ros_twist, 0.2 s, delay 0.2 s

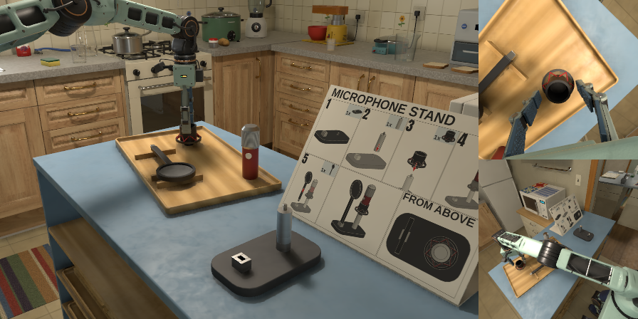R 704 179 76, 0 0 -100, 62 78 0, 78. Base. Camera 8 -957 490, 57 73 -37, 79 -62 0

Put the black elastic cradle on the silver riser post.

twist: {linear: {x: 0.000, y: 0.000, z: -0.003}, angular: {x: 0.00, y: 0.00, z: -0.02}}
gripper: {position: 0.078}
cmd_vel: {linear: {x: 0.000, y: 0.000}, angular: {z: 0.00}}
